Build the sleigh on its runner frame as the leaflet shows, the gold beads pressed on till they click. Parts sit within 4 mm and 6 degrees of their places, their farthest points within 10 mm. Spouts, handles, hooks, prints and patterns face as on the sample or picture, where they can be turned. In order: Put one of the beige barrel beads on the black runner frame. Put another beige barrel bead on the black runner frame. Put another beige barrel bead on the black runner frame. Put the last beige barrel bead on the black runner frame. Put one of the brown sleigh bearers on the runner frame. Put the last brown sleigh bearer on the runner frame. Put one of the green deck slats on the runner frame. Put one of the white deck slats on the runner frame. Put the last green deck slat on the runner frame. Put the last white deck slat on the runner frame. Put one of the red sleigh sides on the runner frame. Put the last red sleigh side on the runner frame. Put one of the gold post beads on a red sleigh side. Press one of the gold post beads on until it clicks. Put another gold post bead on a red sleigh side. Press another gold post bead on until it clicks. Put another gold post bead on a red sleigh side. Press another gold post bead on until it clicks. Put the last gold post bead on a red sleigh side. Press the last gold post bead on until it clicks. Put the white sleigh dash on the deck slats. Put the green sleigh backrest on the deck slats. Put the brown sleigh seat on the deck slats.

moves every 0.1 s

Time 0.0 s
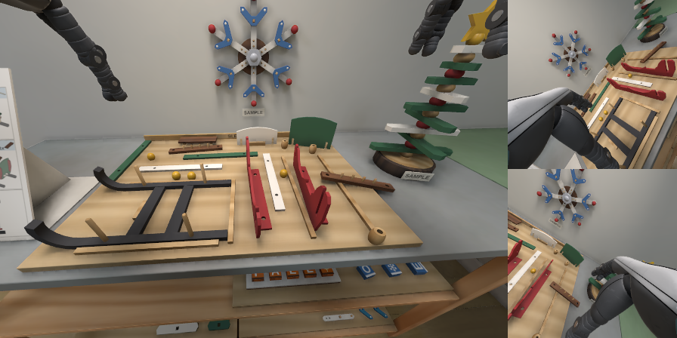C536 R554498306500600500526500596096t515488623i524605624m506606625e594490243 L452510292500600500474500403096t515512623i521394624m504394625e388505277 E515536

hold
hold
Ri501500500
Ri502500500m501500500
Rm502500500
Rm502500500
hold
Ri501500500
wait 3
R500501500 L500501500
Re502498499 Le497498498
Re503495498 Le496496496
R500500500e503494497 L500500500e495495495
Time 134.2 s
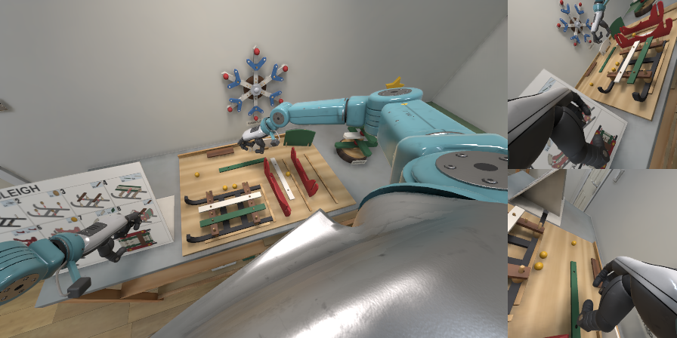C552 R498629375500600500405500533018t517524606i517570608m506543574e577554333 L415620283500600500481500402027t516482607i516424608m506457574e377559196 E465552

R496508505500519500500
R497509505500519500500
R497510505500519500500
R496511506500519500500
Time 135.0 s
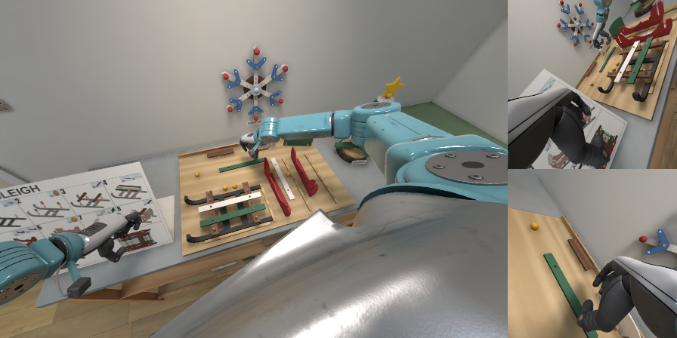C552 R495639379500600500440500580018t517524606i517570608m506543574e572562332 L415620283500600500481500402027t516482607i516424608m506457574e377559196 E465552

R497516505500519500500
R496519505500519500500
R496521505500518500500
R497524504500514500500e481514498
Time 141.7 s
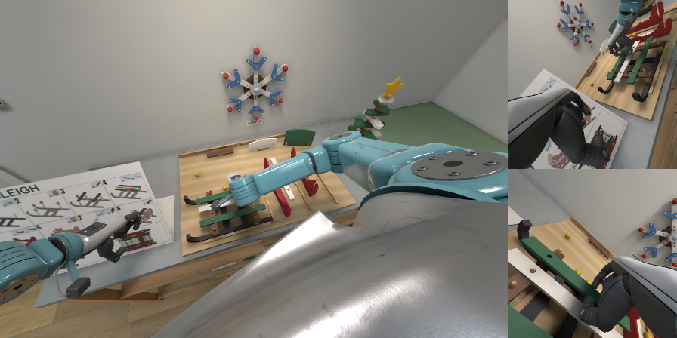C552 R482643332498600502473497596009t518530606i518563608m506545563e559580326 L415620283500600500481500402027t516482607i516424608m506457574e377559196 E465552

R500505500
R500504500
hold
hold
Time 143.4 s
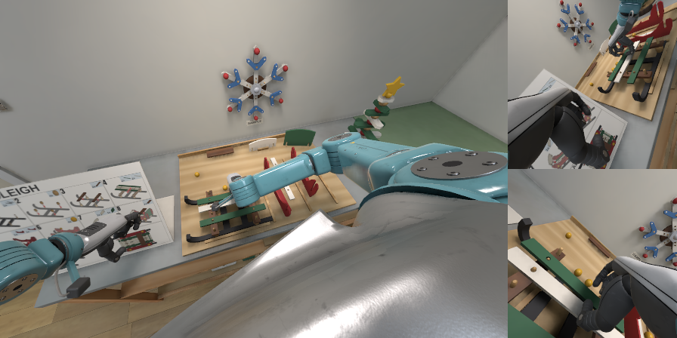C552 R482643332498600502474497596018t517524607i517570608m506544572e559580326 L415620283500600500481500402027t516482607i516424608m506457574e377559196 E465552

R512484510499511500500e504491505
R516483514499515500500
R518487515499517499500
R519490516499518499500
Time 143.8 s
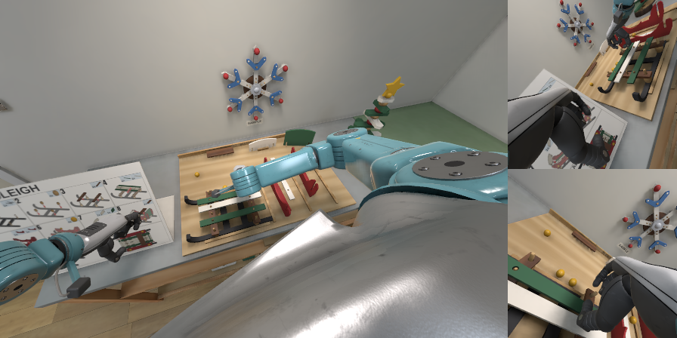C552 R487637336498600502490498600018t517524607i517570608m506543574e562577327 L415620283500600500481500402027t516482607i516424608m506457574e377559196 E465552

R519491516499519500500
R519492517499519500500
R519493517499518500500
R519494516499518499500
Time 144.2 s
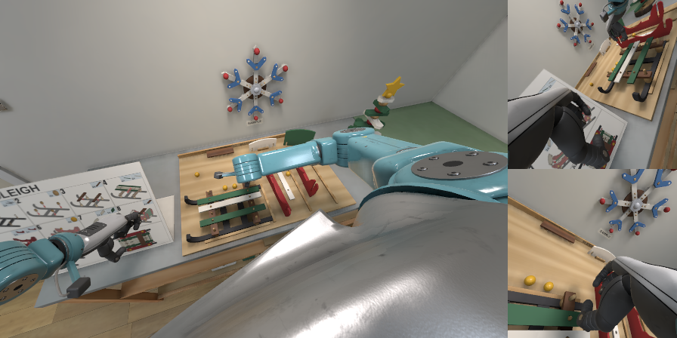C552 R497633344498600500521500598018t517524607i517570608m506543574e565576327 L415620283500600500481500402027t516482607i516424608m506457574e377559196 E465552

R519494516499518499500e503495502
R519494517500518500500e504494503
R519494518500519500500
R519494517499519500500
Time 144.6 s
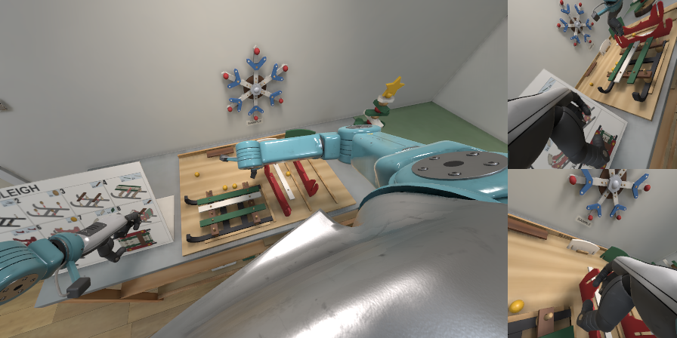C552 R505631351499600500547501588018t517524607i517570608m506543574e566574328 L415620283500600500481500402027t516482607i516424608m506457574e377559196 E465552

R518495516499518500500
R519495516499518500500
R519495516499518501500
R519494517500518501500
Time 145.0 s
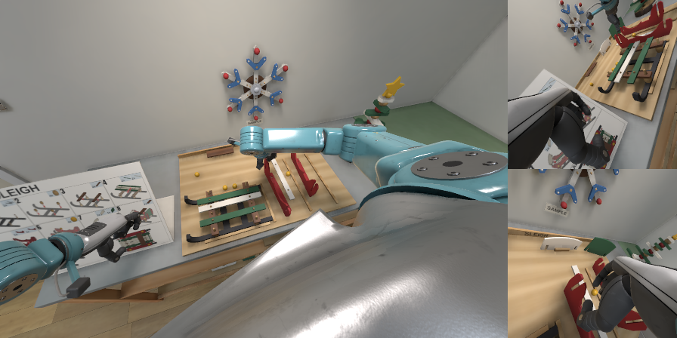C552 R513628358497600498569503572018t517524607i517570608m506543574e568573328 L415620283500600500481500402027t516482607i516424608m506457574e377559196 E465552

R519495517500518500500
R519495516499518500500
R519495516499518501500
R520498516500519501500
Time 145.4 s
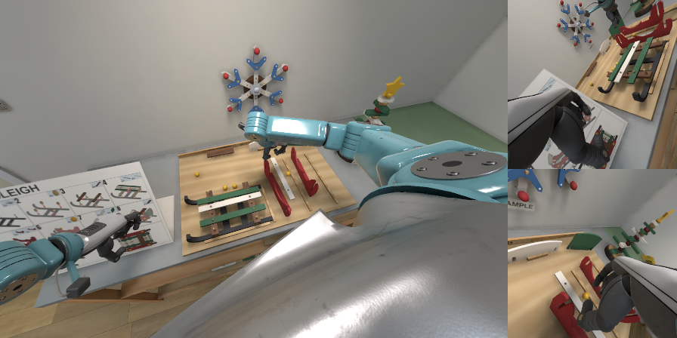C552 R521626365496600498586504551018t517524607i517570608m506543574e569572328 L415620283500600500481500402027t516482607i516424608m506457574e377559196 E465552

R519505516500518500500e500497501
R515522514499515500500
R511539511500511500500
R506547505500506500500
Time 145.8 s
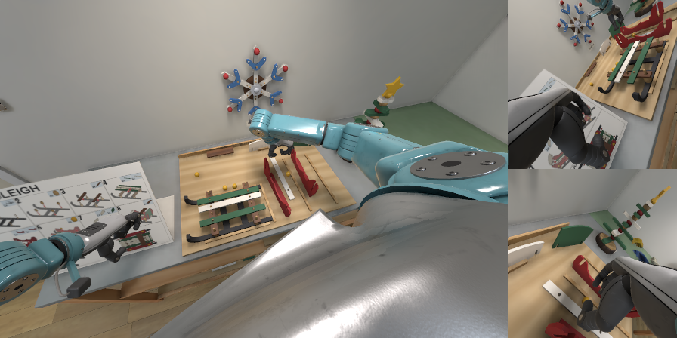C552 R528632371495600498595505531018t517524607i517570608m506543574e567574328 L415620283500600500481500402027t516482607i516424608m506457574e377559196 E465552

R503546502
R501538500
R500528500
R499515499
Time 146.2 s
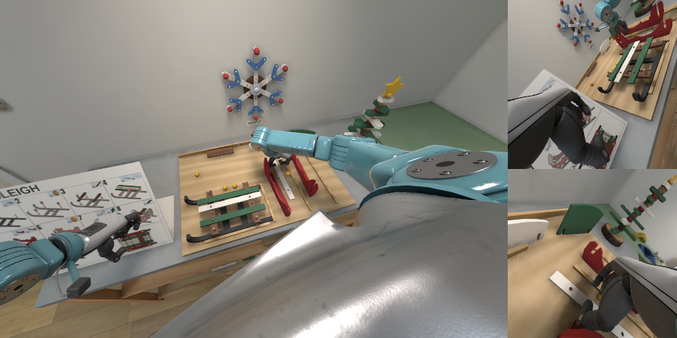C552 R529651372495600498596505528018t517524607i517570608m506543574e563580325 L415620283500600500481500402027t516482607i516424608m506457574e377559196 E465552

R500505500
hold
R500500500
hold
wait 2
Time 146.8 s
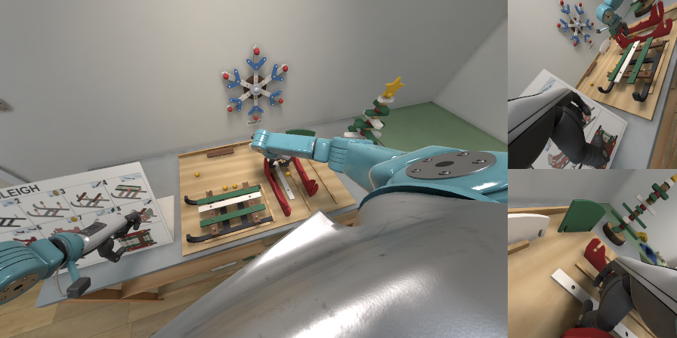C552 R529653372495600498596505528018t517524607i517570608m506543574e563581325 L415620283500600500481500402027t516482607i516424608m506457574e377559196 E465552

R499505500
R498510500
R499512500
R500512500
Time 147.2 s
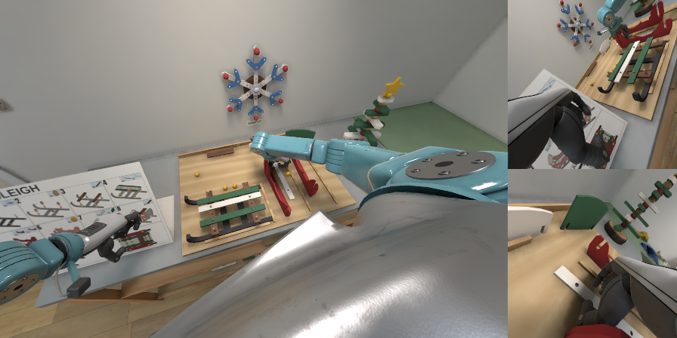C552 R528656372495600498596505528018t517524607i517570608m506543574e561582324 L415620283500600500481500402027t516482607i516424608m506457574e377559196 E465552

R500510499
R499507499
R500504500
hold
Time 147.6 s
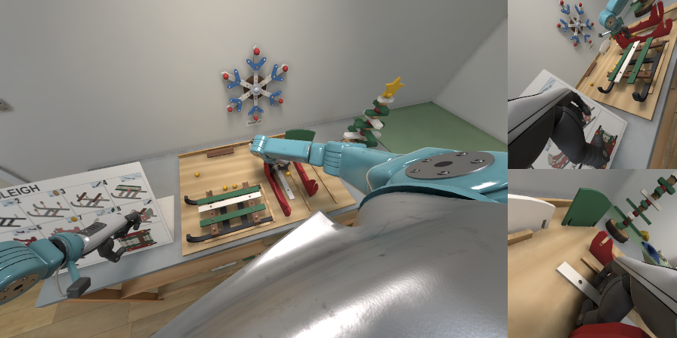C552 R528659372495600499596505528018t517524607i517569607m506543574e559583324 L415620283500600500481500402027t516482607i516424608m506457574e377559196 E465552

hold
Rt500503500i500498501
Rt500505500i500496501
Ri500496501
Rt500503500i500495501
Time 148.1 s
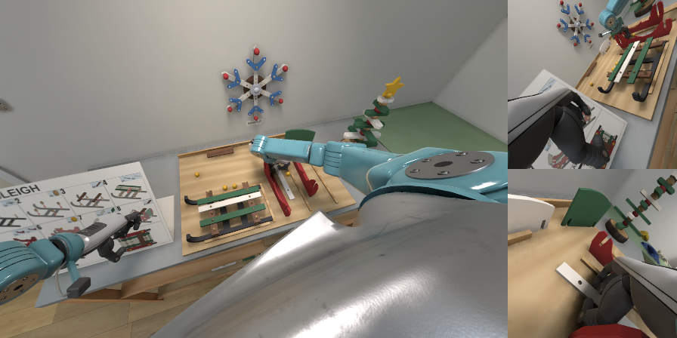C552 R529659372495600499596505528012t517528607i517567608m506543574e559583324 L415620283500600500481500402027t516482607i516424608m506457574e377559196 E465552

Ri500495500
Rt500502500i500495500
Ri501495500
Rt500500499i500498499
Rt501503498i501496498m500500498
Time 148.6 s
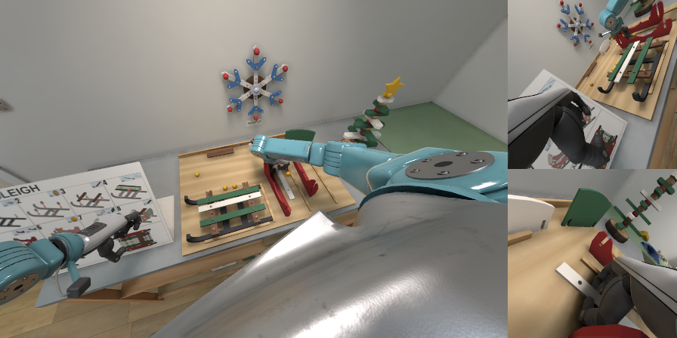C552 R529659372495600499596505528009t517529607i518563608m506543574e560583324 L415620283500600500481500402027t516482607i516424608m506457574e377559196 E465552

Rt501507496i501493496m500500497
Ri501493497m500500497
Rt500508497i501491497m500500497
Rm500500497
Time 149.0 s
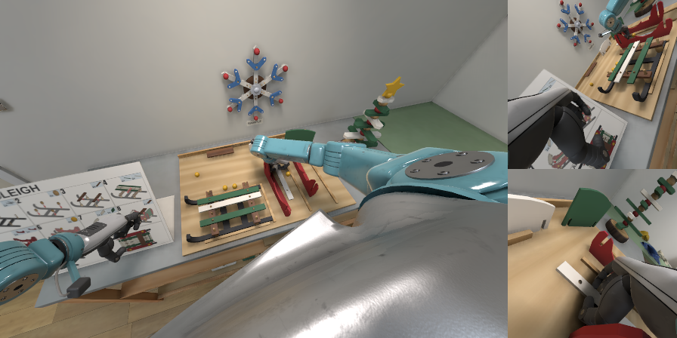C552 R529659372495600499596505528008t518530606i518563607m506543570e559583323 L415620283500600500481500402027t516482607i516424608m506457574e377559196 E465552

Rm500500497
Rm500500497
R499499500
R499488500m500500497e506493505
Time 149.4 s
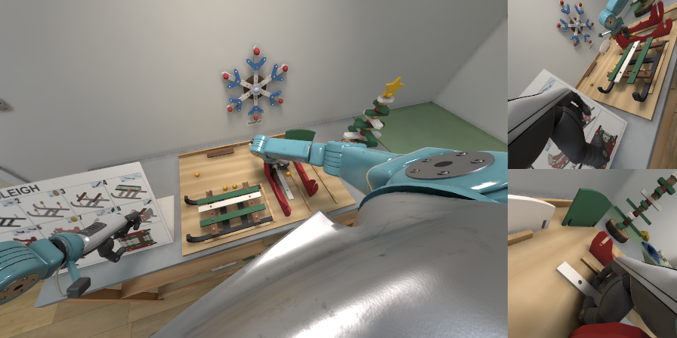C552 R528658371495600498596505528008t518530606i518563608m506543566e560583323 L415620283500600500481500402027t516482607i516424608m506457574e377559196 E465552

R499473500e512488507
R499459498500499500500e516485507
R497451497500498500500m500501498e516483507
R495449495500496500500e514482508
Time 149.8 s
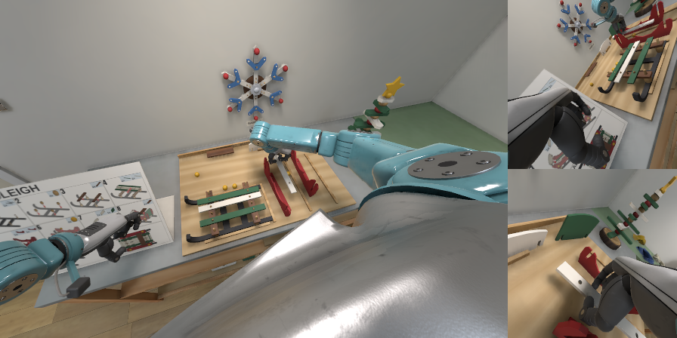C552 R528643371495600499595505530008t518530607i518563608m507544564e566577326 L415620283500600500481500402027t516482607i516424608m506457574e377559196 E465552

R491451492499493500500
R485462485499488500500
R480476480500484500500
R477491477500483499500
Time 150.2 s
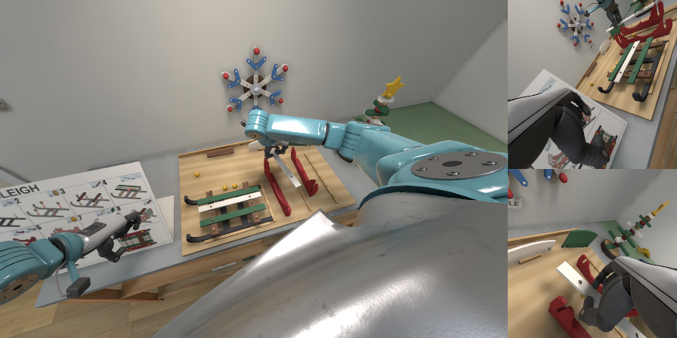C552 R520626364495600499588505548009t518530607i518563608m506544563e569572328 L415620283500600500481500402027t516482607i516424608m506457574e377559196 E465552

R475501476499482499500
R475505476499481500500
R476506476500481500500
R476506476500481500500e491504500
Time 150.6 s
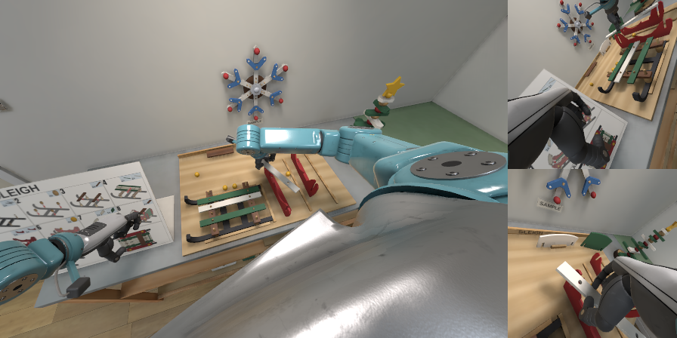C552 R511628355496600497573505568009t518530607i518563608m506544563e566575328 L415620283500600500481500402027t516482607i516424608m506457574e377559196 E465552

R475506476499482500500e490503500
R475505477499482501500
R475505476500481501500
R476505476500481500500
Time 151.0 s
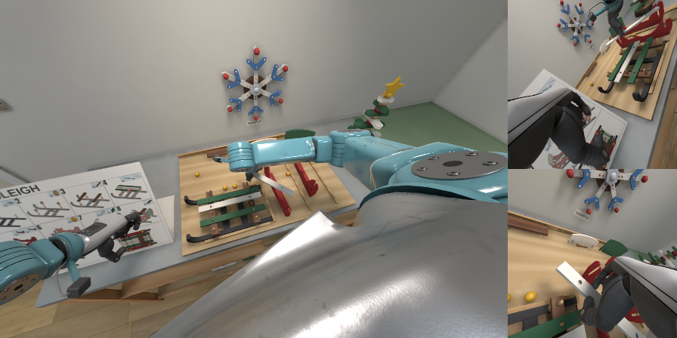C552 R501630344497600496552505585009t518530607i518563608m506544563e561577327 L415620283500600500481500402027t516482607i516424608m506457574e377559196 E465552

R476505476500482500500
R475505476500482500500
R476506476500481500500e486503500
R476505476500481500500
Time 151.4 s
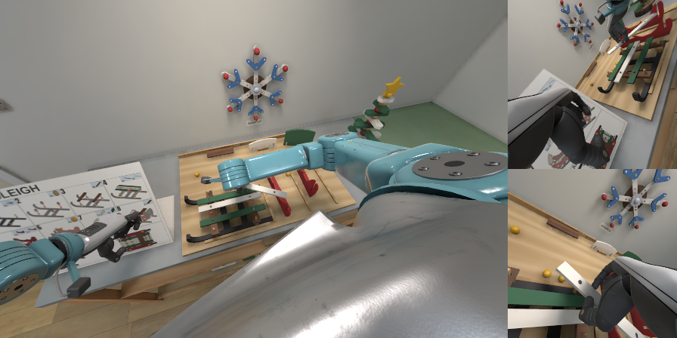C552 R489633333499600496523505597009t518530607i518563608m506544563e555579327 L415620283500600500481500402027t516482607i516424608m506457574e377559196 E465552

R476506477499482500500
R475506477499482501500
R475507476500481501500
R476508476500481500500e483503498
